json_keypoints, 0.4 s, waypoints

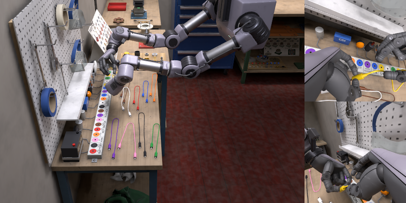R 693 -41 178, -18 69 -71, 87 44 21, 23, tips 15 28 124, 22 66 125, 5 66 125, -11 40 66, -27 38 59. L 674 3 118, -29 -78 -56, -86 -4 51, 1, tips 16 -34 108, 22 -55 110, 5 -45 63, -12 -43 56, -28 -41 51. Base. Camera 764 1470 1000, -16 -81 -56, -98 19 0
{"right": {"points": [714.2, -122.9, 262.6, 674.0, -50.1, 173.4, 711.1, -31.3, 182.3], "thumb": [15.2, 28.1, 124.1], "index": [22.1, 65.6, 125.2], "middle": [5.0, 65.7, 125.4], "ring": [-11.3, 39.8, 65.8], "little": [-27.1, 37.6, 59.1]}, "left": {"points": [708.7, 95.7, 185.5, 664.8, 2.2, 123.5, 682.6, 3.1, 113.0], "thumb": [15.5, -34.2, 108.0], "index": [21.6, -55.1, 109.6], "middle": [5.0, -44.6, 62.6], "ring": [-11.8, -43.3, 55.8], "little": [-27.8, -40.6, 50.6]}, "base": [0.0, 0.0, 0.000]}

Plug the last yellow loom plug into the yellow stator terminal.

{"right": {"points": [694.8, -94.0, 233.5, 658.8, -22.4, 141.7, 696.1, -4.0, 151.4], "thumb": [15.1, 28.2, 124.1], "index": [21.9, 65.9, 125.9], "middle": [5.0, 64.6, 125.4], "ring": [-11.5, 39.8, 65.9], "little": [-27.3, 37.6, 59.2]}, "left": {"points": [708.8, 95.9, 185.5, 665.1, 2.4, 123.4, 682.5, 3.3, 113.1], "thumb": [16.6, -39.4, 105.8], "index": [21.6, -49.2, 106.3], "ring": [-11.7, -43.4, 55.8], "little": [-27.4, -39.9, 51.2]}}
